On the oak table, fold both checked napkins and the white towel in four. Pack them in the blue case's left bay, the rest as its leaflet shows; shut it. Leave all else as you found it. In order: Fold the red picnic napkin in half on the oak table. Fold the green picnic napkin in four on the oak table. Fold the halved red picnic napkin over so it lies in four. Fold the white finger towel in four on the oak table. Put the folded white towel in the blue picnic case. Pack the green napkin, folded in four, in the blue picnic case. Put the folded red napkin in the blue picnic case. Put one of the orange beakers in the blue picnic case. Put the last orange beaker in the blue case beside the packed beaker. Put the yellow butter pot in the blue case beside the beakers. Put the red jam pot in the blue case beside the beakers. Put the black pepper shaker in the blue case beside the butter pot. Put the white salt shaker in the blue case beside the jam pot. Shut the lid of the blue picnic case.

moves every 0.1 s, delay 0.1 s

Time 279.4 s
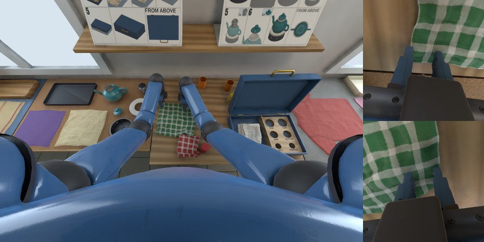C563 R510697378500600500510500600031e538630303 L470697383500600500489500401032e459632304 E500563

R500507499 L500508498500501501500
R500506499500499500500 L500506499
hold
L500500499500500500497
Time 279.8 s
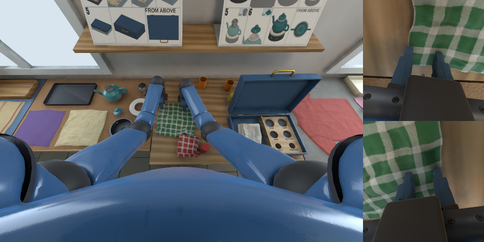C563 R510699377500600500509500600031e538630303 L470699383499600500488500401032e459632304 E500563

L500500499500500500509
hold
L500499500
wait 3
R500501500 L500501500
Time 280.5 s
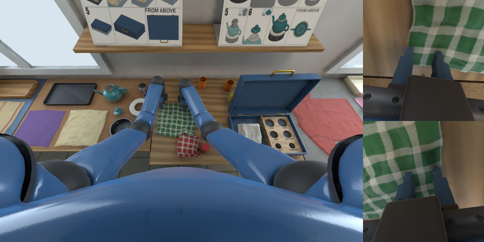C563 R510699378500600500509500600031e538630303 L470699383499600500488500401031e459632304 E500563

R500503500 L500502500
R500504500 L500503500
R500505499
L500502500
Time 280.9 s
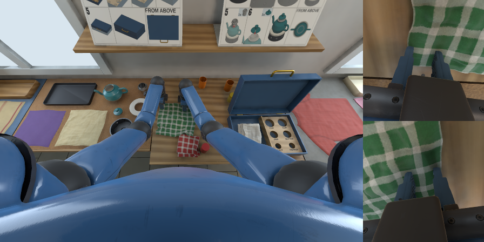C563 R510700378500600500509500600031e538630304 L470700383499600500488500401032e459632305 E500563

L500503500
L500504500
hold
L500505500
hold
R500505499499500500497 L500504500499500500496
hold
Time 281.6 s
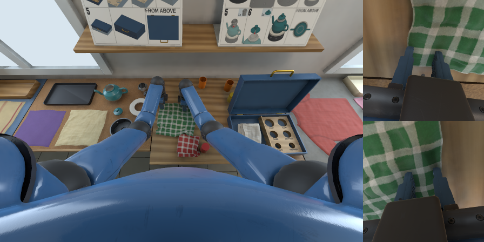C563 R510700378500600500509500600031e538630304 L470700383499600500488500401032e459632305 E500563

R500505499500500500497
R500505499500500500497
hold
L500505500
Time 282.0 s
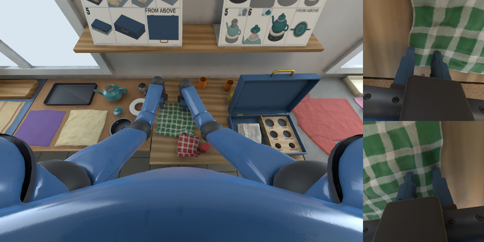C563 R510700378500600500509500600028e538630304 L470700383499600500488500401028e459632305 E500563

R500505500499500500495 L500505500500500500495
hold
hold
L500504499
R501505499500500500496 L500504499499500500496
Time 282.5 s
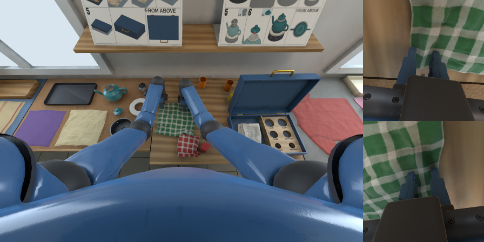C563 R510700378500600500509500600023e538630305 L470700383499600501488500401023e459632305 E500563

hold
L500505500
hold
R500506499499500500496 L499504500500500500496
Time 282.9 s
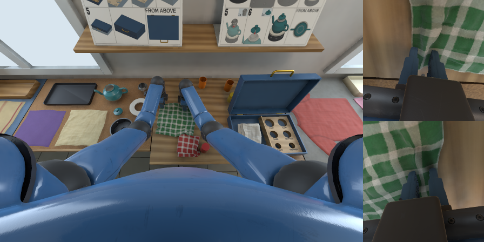C563 R510700378500600501509499600019e538630304 L470700383499600500488500401019e459632305 E500563

hold
hold
R501506499 L500505500
R501506499499500499495 L500505500499500500496
hold
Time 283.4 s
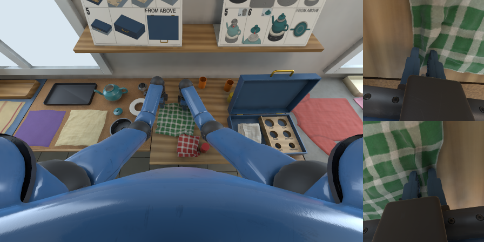C563 R510700378500600501509499600012e538630304 L470700383500600500488500401012e459632305 E500563

hold
hold
R501506499499500500496 L499505499500500500496
hold
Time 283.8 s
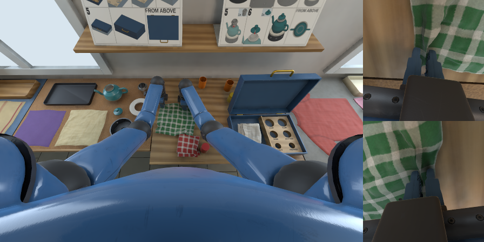C563 R510700379500600500509500600005e538630304 L470700383500600501488500401006e459632305 E500563

hold
hold
R501505499499500500495 L500505499499500500495
hold
hold
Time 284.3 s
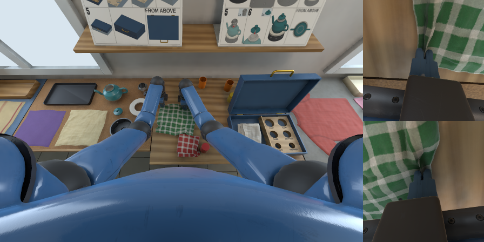C563 R510700378500600500509500600002e538629304 L470700383500600500488500401002e459632305 E500563

R500506498
hold
R500505498
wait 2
R501502500500500500500 L499501500
R501498502500499500500 L499497501500500500500
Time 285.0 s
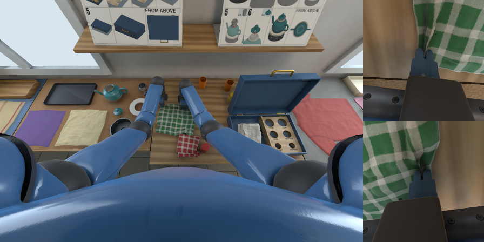C563 R510700378500600500509500600002e538630304 L470700383500600500488500401002e459632305 E500563

R501492505501498499500 L500491503501499500500
R500485507502498499500 L500485503502498500500
R500483506503498500500 L500482501503497500500
R501483505503498500500 L500483500503497500500
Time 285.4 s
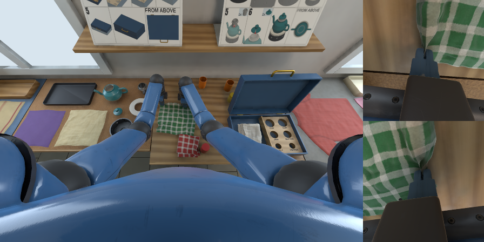C563 R510694381500600504506496600002e538629304 L470693384500600503492503400002e459633303 E500563

R501483504503498500500 L500484500502497500500
R500483505503497500500 L500483500503497499500
R500484505503497500500 L500483500503496499500
R500484504502498500500 L500484500503496500500
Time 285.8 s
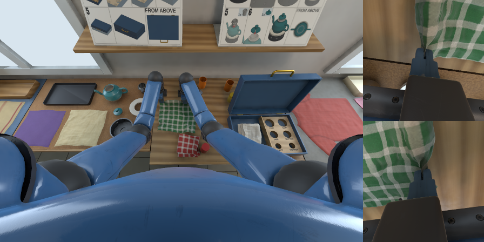C563 R510687383500600508502492600002e538630303 L470687384500600507496507400002e459635301 E500563

R500486503502499500500 L500487500502497500500
R500490502502499499500 L500490499501498500500
R500495501 L500495500501499500500
hold
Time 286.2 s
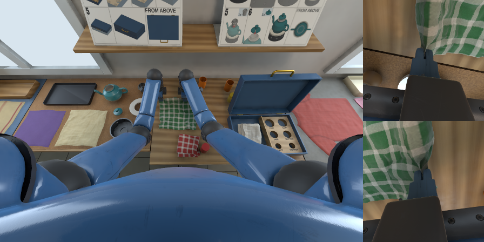C563 R510682384501599510500490599002e538630303 L470682384500600510499510400002e459635300 E500563

R500500500 L500500500
hold
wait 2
R500498496502500501500 L500498496501500500500
R500496491503499501500 L501496492503500500500
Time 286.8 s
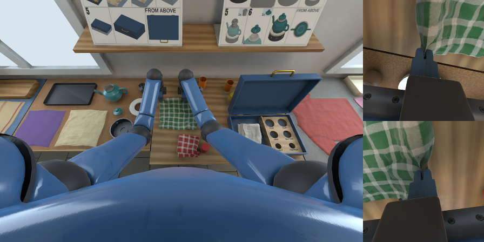C563 R510682383501599510501490599002e538631302 L470682384500599510499510401002e459636299 E500563

R501495486505499500500 L502495486505500500500
R502493483506500500500 L502494482507500500500
R502494481507500500500 L501495480507499500500
R501496481507500500500 L501497481507499500500
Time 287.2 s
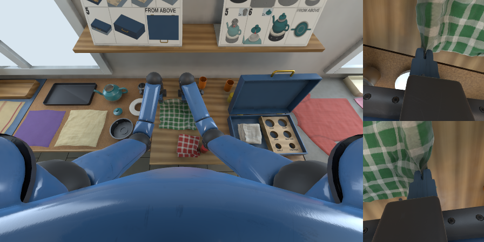C563 R511680377500598518500482598002e541638292 L471680377500598518499518402002e458642288 E500563

R501499482507500500500 L502499482507500500500
R501500483507500500500 L502500482507500500500
R501502482507500500500 L502502482508500500500
R502504481508500500500 L502504482508500500500
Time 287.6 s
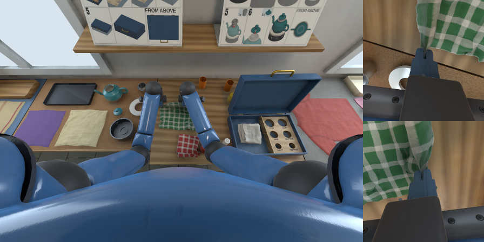C563 R511680369500596529500471596002e544645280 L472680369500596529500529404002e457648275 E500563

R502506481509500500500 L502506481508500500500
R502507482509500500500 L502507481508500500500
R501508483508500500500 L501508482509500500500
R501509483508500500500 L500509484509500500500
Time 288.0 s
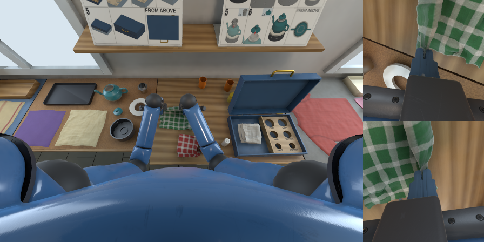C563 R512682361500591541500459591002e548650267 L472682361500591541500541409002e454651261 E500563

R501510484508500500500 L500509486508500500500
R500510484507500500500 L501509487507500500500
R500510485507500500500 L500511487507500500500
R500511486507500500500 L500512488507500500500
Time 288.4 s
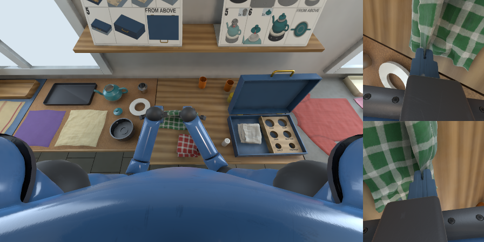C563 R513687353500585552500448585002e554652256 L472687354500585552500552415002e451652248 E500563

R500513486507500500500 L500513489507500499500
R500513487507500500500 L500513490507500500500
R500511490505500500500 L500511492505500500500
R500509492504500500500 L500508495504501500500
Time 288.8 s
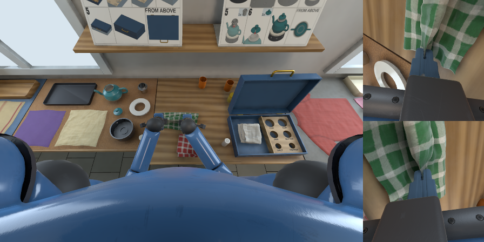C563 R513692348500580560500440580002e559652248 L473693350500580560500560420002e448652239 E500563

R500505496 L500504498
hold
L500500500
hold
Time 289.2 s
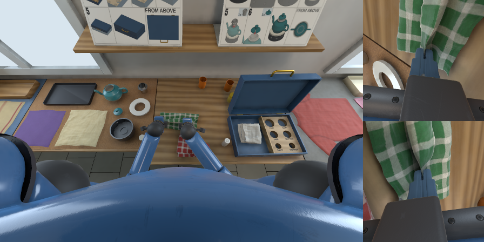C563 R512694347500579562500438579002e560652246 L473694349500579562499562421002e448652237 E500563

hold
R500500500500500500512 L500500500500499500512
hold
R500499500500500500539 L500499500500500500539
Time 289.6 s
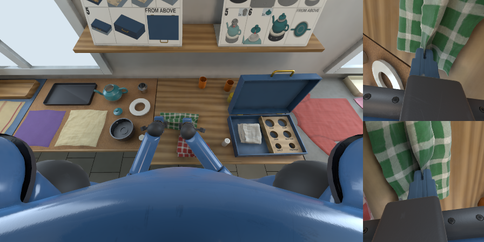C563 R512694347500579562500438579002e559652246 L473694349500579562500562421002e448652238 E500563

R500498499 L500498498
R500496497500500500540 L500496496500500500537
R500493493498500500528 L500493493498500500500
R500491490496500500500 L500491491496500500500
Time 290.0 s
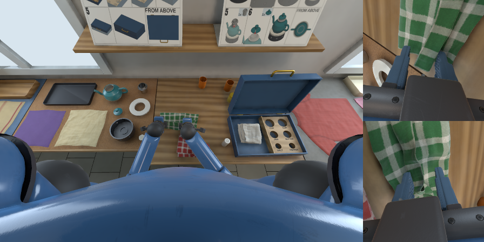C563 R512691345500580560500440580050e560652246 L473692347500580560500560420050e447651237 E500563

R500490490495500500500 L500490490495500500500
R500491490494500500500 L500491490494500500500
R500491491494500500500 L500490492494500500500
R500490493494500500500 L500490494494500500500
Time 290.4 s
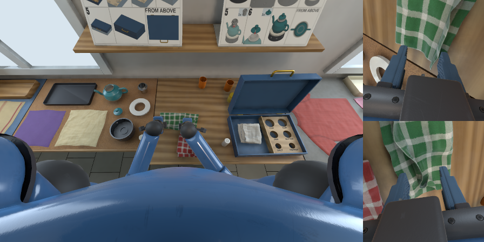C563 R512687341500585553500447585050e560652246 L473687343500585553500553415050e447652237 E500563

R500489496491500500500 L500490496491500500500
R500489500488500500500 L500489499488500500500
R500489503486500500500 L500489502486500500500
R500489504485500500500 L500490504485500500500
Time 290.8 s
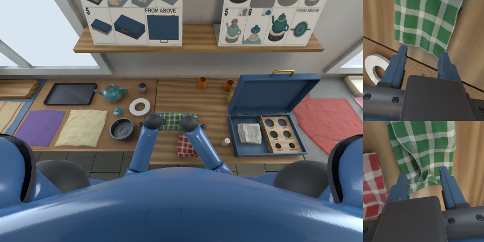C563 R512682341499593537500463593050e555652254 L473683343500593537500537407050e451652247 E500563

R500491504487500500500 L500491505487500500500
R500493504491500500500 L500492504491500500500
R500496502495500500500 L500495502495500500500
L500498500
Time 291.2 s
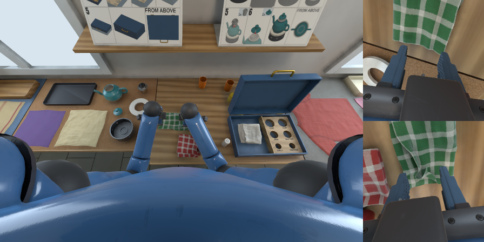C563 R513680342500597526500474597050e550651262 L473680344500597526500526403050e453652257 E500563

hold
hold
R502501502500497499500
R505502504499494498500
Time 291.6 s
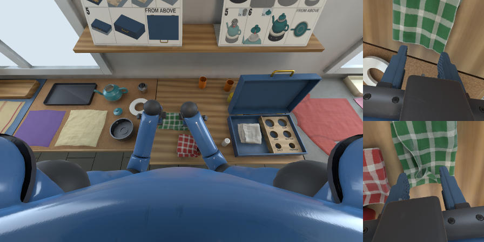C563 R513680343500597525498475597050e550651262 L473680344500597526500526403050e453652257 E500563

R507504505497491498500
R509505506496488497500
R510505507496486497500
R510505508496486497500
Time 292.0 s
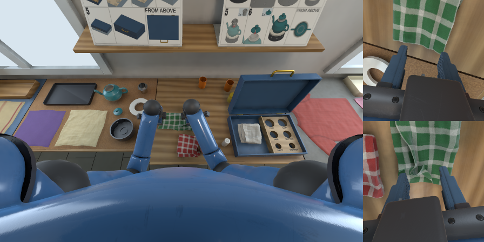C563 R516682345500598520480480596050e550650265 L473680344500597526500526403050e453652257 E500563

R510505508497486497500
R509505507497487497500
R507504506497489498500
R505503504498492498500
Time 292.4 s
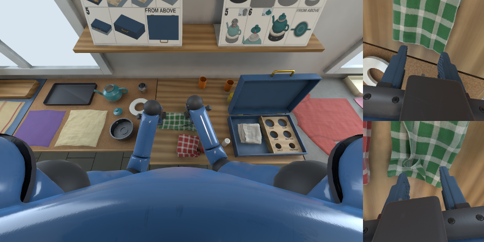C563 R521685349500599515460486591050e550649269 L473680344500597526500526403050e453652257 E500563

R503501502499496499500
hold
hold
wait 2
R494500502499499500495
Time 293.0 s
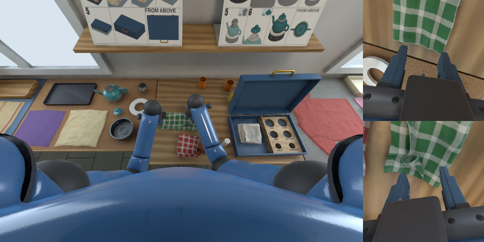C563 R521685349500599514458487590050e550649269 L473680344500597526500526403050e453652257 E500563

R486501505498498500484
R480503509498497499500
R476505510497495499472
R478506509496495500500
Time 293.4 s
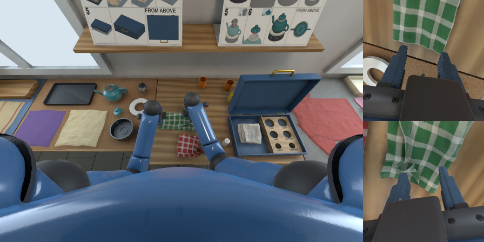C563 R514686352501599511455490589033e545647276 L472680344500597526500526403050e453652257 E500563

R482508507496495500488
R488510505497495500500
R494511502497495500500
R497515501496496500500
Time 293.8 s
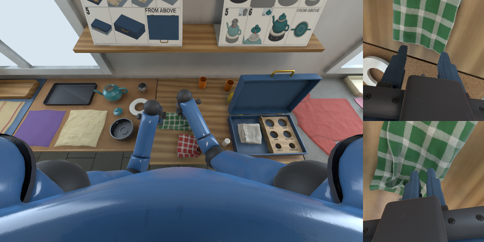C563 R508690354500600506448496585014e542644281 L473680344500597526500526403050e454652257 E500563

R499519500496497500500
R500518500498497500500
R500514500499498500500
R500508499499499500500
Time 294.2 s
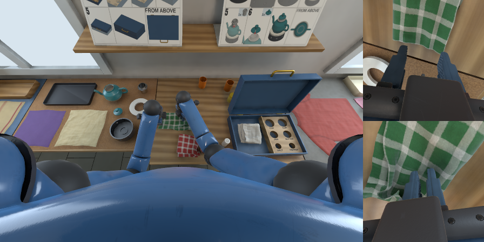C563 R507698354501600501443500582014e542644282 L473680344500597526500526403050e453652257 E500563

hold
hold
hold
R502500499
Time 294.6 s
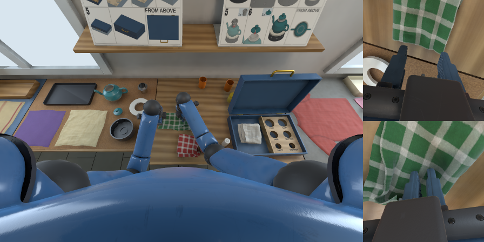C563 R507699354501600500443500582014e542643282 L473680344500597526500526403050e453652257 E500563

R504500496
R507499493
R509499492
R509500491
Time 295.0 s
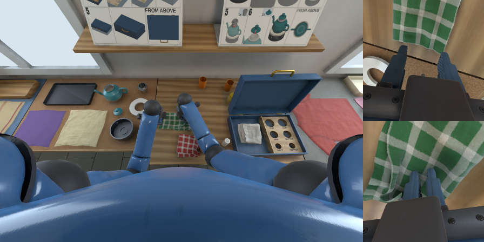C563 R510699352500600500443500582014e544645279 L473680344500597526500526403050e453652257 E500563

R509500490
R509500491
R509500491
R509500491
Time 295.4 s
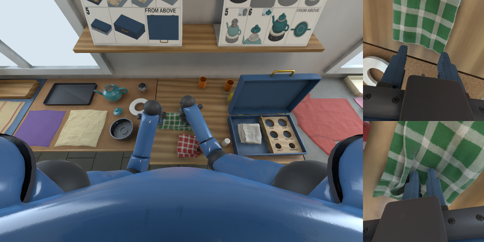C563 R514699348500600500443500582014e546647275 L473680344500597526500526403050e453652257 E500563

R509500491
R509500491
R509500490
R509500491
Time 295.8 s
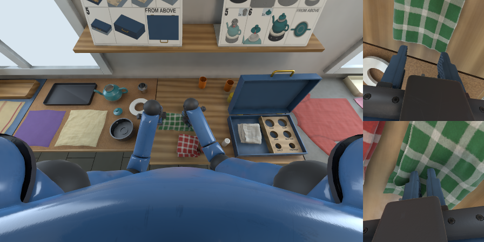C563 R518699344500600500443500582014e549649271 L473680344500597526500526403050e453652257 E500563

R509500491500499501500
R509500491
R509500491
R509500491
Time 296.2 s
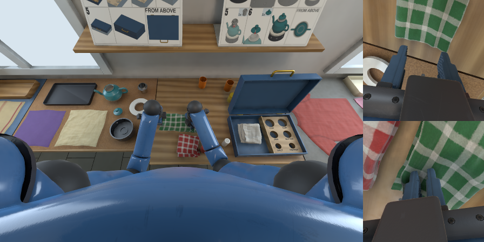C563 R522699340499600500442499582014e551650266 L473680344500597526500526403050e453652257 E500563

R509500491
R509500491
R509501491
R507501493
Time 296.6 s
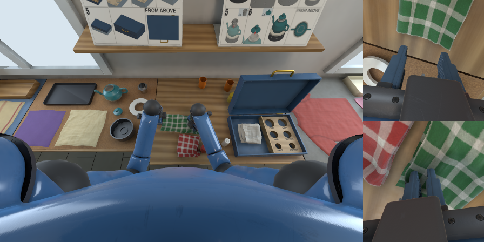C563 R526699336499600500442499582014e553651261 L473680344500597526500526403050e453652257 E500563

R505501495
R503500497
hold
hold
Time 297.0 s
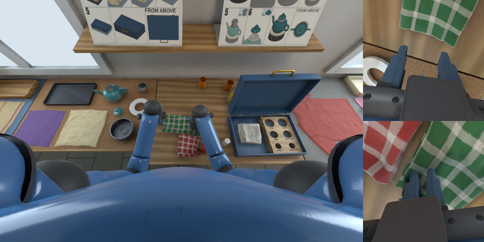C563 R527699335499600500442500582014e554651260 L473680344500597526500526403050e453652257 E500563

hold
R500492501502502500500 L500499500500497500500
R500483501505504500505 L500499500500495499500
R500475501508506500500 L501499500500492498500
R501470502509507500507 L502498499501490497500
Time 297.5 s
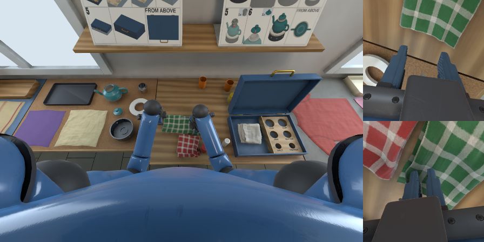C563 R527691335500600509448492585016e555652258 L473680344500597526510526404050e454652257 E500563

R503472501509508500500 L503498499500489497500
R504477500509508501503 L505498500500488497500
R508482500507507501500 L509499500499486497500
R512484499505507502500 L513499499499485496497
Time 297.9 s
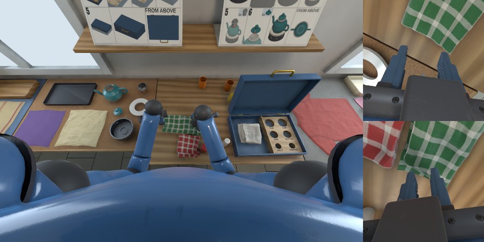C563 R529682336500598520457482589024e556652254 L475679344500597525527525407050e454652258 E500563

R518485498504507502500 L518499499499485496500
R522486498505506502505 L522499499499485496500
R525487498505506502500 L524499498499485496500
R527489497504507501503 L526499498499485496500
